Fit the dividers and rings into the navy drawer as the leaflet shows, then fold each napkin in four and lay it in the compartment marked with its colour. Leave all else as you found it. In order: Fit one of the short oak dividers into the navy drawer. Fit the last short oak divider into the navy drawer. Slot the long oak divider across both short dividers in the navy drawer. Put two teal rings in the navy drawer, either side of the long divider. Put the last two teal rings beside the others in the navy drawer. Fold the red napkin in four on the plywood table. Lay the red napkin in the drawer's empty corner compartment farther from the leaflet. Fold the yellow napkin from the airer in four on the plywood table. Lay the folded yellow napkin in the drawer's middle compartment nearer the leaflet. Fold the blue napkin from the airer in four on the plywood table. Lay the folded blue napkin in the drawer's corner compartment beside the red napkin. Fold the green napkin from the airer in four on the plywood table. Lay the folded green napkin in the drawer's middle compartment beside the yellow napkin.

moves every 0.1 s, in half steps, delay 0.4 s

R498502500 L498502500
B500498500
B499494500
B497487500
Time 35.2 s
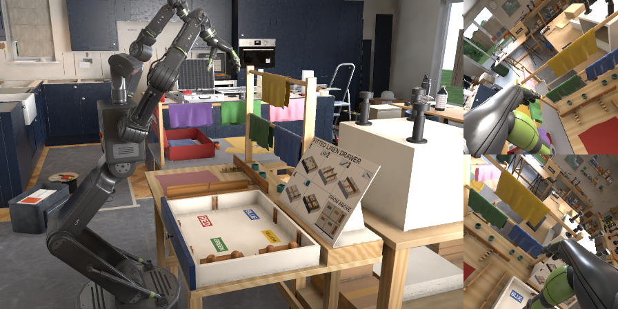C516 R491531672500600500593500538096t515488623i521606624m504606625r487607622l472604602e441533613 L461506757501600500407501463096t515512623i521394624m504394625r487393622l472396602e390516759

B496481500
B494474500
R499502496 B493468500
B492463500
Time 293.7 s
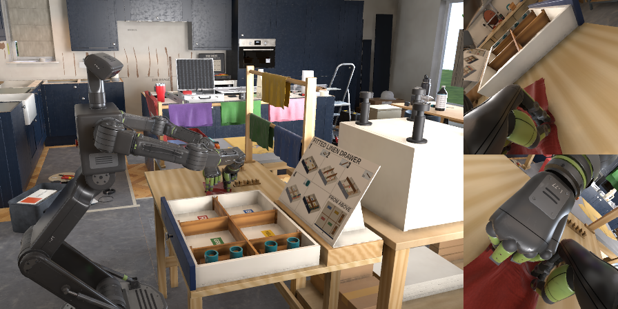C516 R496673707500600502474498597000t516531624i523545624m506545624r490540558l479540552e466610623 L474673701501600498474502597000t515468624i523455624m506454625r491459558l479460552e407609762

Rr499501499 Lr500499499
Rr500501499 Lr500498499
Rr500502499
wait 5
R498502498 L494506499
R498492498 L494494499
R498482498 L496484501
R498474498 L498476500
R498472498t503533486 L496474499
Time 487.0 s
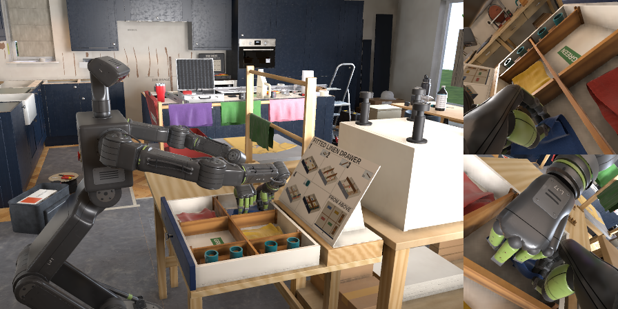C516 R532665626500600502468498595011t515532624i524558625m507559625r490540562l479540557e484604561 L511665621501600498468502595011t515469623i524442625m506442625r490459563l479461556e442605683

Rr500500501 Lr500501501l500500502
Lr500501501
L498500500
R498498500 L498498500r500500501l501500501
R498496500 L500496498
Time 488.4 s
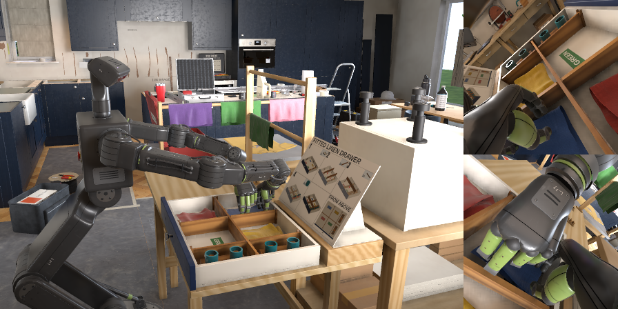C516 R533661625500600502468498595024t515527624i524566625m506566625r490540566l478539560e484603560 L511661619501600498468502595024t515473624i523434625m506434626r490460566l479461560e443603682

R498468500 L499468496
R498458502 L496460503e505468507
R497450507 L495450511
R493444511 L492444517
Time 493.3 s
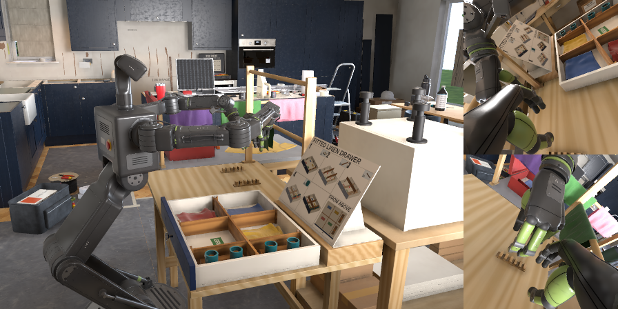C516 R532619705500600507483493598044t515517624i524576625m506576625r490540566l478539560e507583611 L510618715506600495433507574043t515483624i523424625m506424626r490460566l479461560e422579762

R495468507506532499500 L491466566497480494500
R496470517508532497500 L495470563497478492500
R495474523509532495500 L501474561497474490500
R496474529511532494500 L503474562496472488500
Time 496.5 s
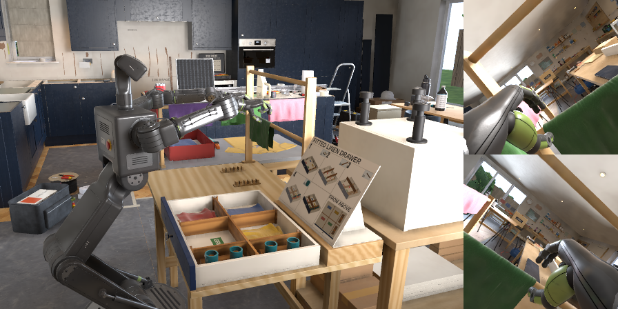C516 R541594749559578522573437527044t515517624i524576625m506576625r490540566l478539560e495568654 L523594803561578518426563478043t515483624i523424625m506424626r490460566l479461560e402577777

R503504495 L503502493
hold
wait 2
R506508499 L506508499
R512516502 L512516500
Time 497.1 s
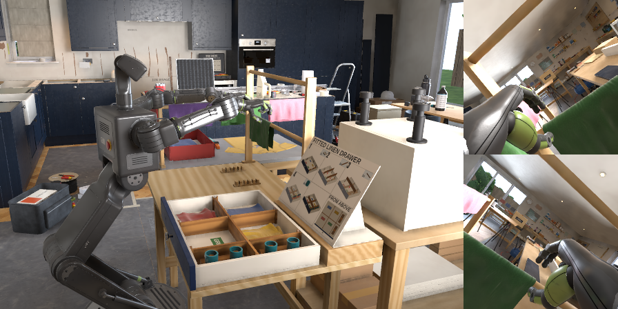C516 R542594748559578522573437527044t515517624i524576625m506576625r490540566l478539560e495568653 L524594803561578518426563478043t515483624i523424625m506424626r490460566l479461560e402577777

R519524503 L520524501
R521528505 L523530505
R523532507 L523530505
R521530507e494512517 L523528505
R517524506 L518522501
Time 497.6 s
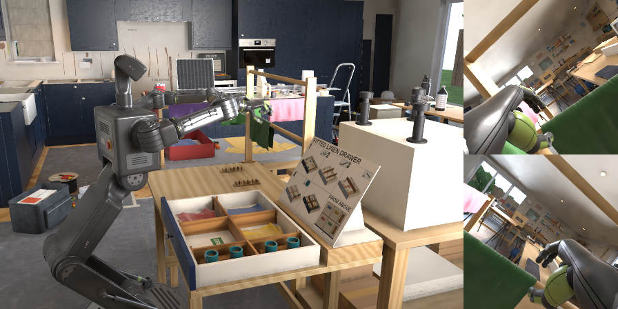C516 R543596749559578522573437527044t515517624i524576625m506576625r490540566l478539560e495570654 L525596803561578518425563478043t515483624i523424625m506424626r490460566l479461560e405579775

R512516502 L512516500
hold
L502504498
hold
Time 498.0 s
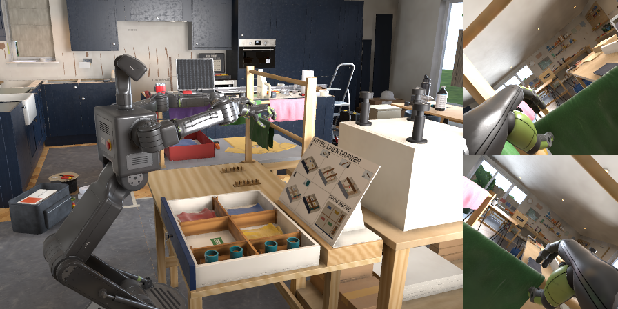C516 R548602751559578522573437527044t515517624i524576625m506576625r490540566l478539560e494573657 L530602804560578517425563478043t515483624i523424625m506424626r490460566l479461560e410582772

hold
Rt500505500i500495500m500495500 Lt500494500i500505500m500506500
hold
Ri500495500m500495500 Li500505500m500506500
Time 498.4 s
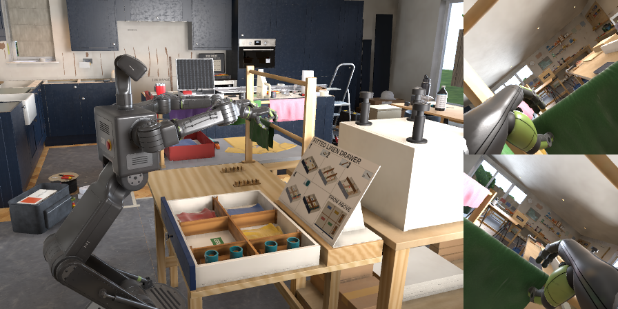C516 R549603751559578522573437527044t515517624i524576625m506576625r490540566l478539560e494574657 L531603805560578518425563478043t515483624i523424625m506424626r490460566l479461560e411583772

Rt500504500i500495500m500495500 Lt500496500i500505500m500506500
Ri500496500m500495500 Lt500496500i500505500m500506500
Rt500503500i500495500m500495500 Lt500496500i500505500m500506500
Rt500503500i500495500m500495500 Lt500496500i500505500m500506500
Rt500503500i500495500m500495500 Lt500495500i500505500m500506499
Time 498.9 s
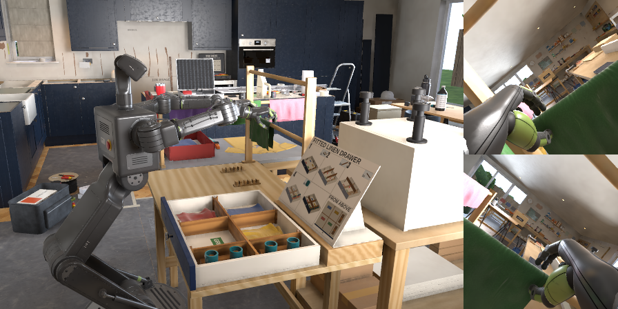C516 R549603751559578522573437527034t515522624i524571625m506571625r490540566l478539560e494574657 L531603805560578518425563478032t515477624i523429626m506431626r490460566l479461560e411583772

Rt500503500i500495500m500495500 Lt500495500i500506500m500507499
Rt500504500i500495500m500495500 Lt500495500i500507500m500503499
Ri499495500m500494500 Lt500494499i500508499
Rt500505500i499494499m500493499 Lt500497499i500505498m500504498
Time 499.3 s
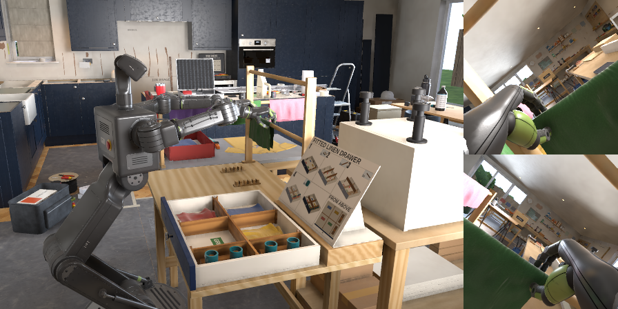C516 R549603751559578522573437527024t515525624i524565625m506564625r490540566l478539560e494574657 L531603805561578518426563478022t515472625i523435626m507436626r490460566l479461560e411583772

Rt500501500i499493499m500498499 Lt500492498i499507498m499507498r500500499l500500499
Rt500503499i499496499m500496498 Lt501488497i498509497m499509497r500500497l500500497
Rt500508498i499494498m500494497r500500499l501500499
Rt501512497i499493497m499492497r500500497l501500497 Lr500500497l501500497
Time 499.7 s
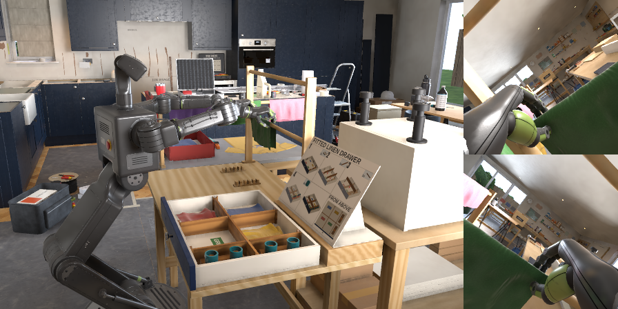C516 R549603751559578522573437527020t515526625i524562626m506562627r490540566l478539560e494574657 L531603805561577518426563478019t515471625i525437627m507436627r490460566l479461560e411583772

Lr500500497l501499498
Rr500500497l501500497 Lr500500497l501499498
Rm500492497r500500497l501500497 Lr500500497l500500498
Lr500500497l500500498
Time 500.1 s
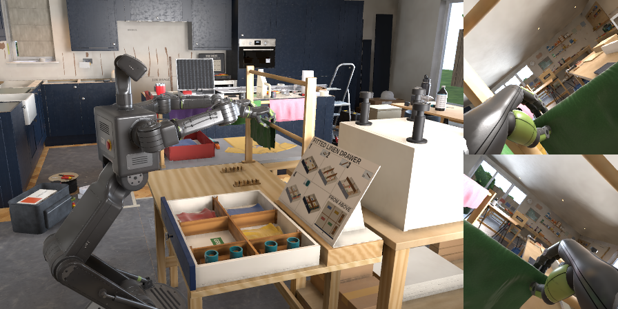C516 R549603751559578522573437527020t515526625i524561626m507561626r490540565l479539559e494574657 L531603805561577518426563478018t515471625i524437626m506437627r490460564l479461557e411583772

Rr500500497l500500498 Ll500500498
Ri498493498r500501497l500500498 Lr500499497l500499498
Ll500499498
Rr500501498l500501498
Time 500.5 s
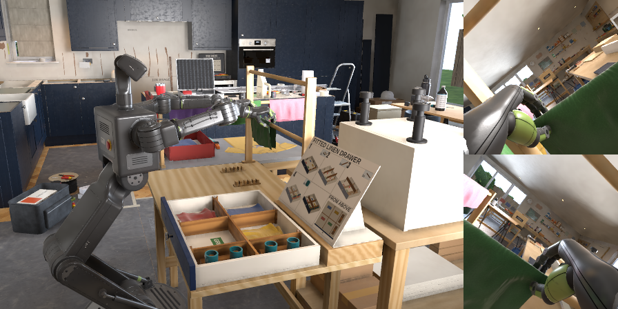C516 R549603751559578522573437527020t516526624i525561626m506561626r490540561l479539555e494574657 L531603804561577518426563478018t515471625i524437626m506437627r490460560l479460554e411583772

Lr499499499l500499499
Rt500511498r500501498l500501499 L500504498
R498504498l500501499 Lr500498499
R497502496r499501499 L497502496
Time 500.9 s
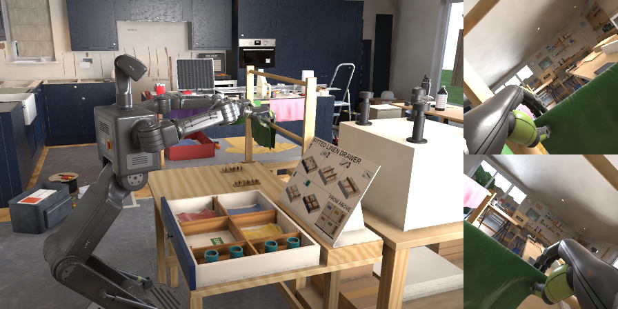C516 R549603751559578522573437527019t516527624i524561626m507561626r490540558l479539553e494574657 L531603804561577518426563478018t515471625i524437626m506437627r490459557l478459552e411583772

R495502497r499502499l500501500 L495500497
R495500497l500501500
R495498497 L495498497
R493498497 L493496495
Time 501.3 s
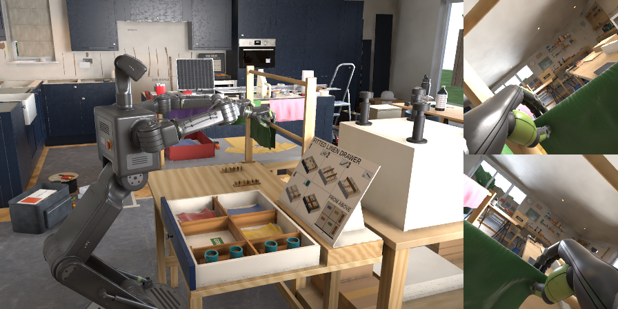C516 R549603751559578522573437527019t516527625i524562626m507561626r490541556l478541551e494573657 L531603804561578518426563478018t515471625i524437626m506437627r490457556l478458551e411583772

R493498495
R493496495 L493496495
L493496497
R497500496 L495498497
